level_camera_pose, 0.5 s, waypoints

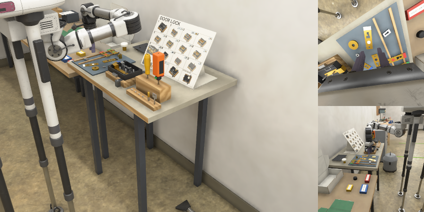R -383 712 1827, 0 100 -1, -41 1 91, 36. Base. Camera 1691, 0 51 86, 100 0 0
R404678707500600499459501591036 B500500500

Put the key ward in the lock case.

R392688717500600500422500562036
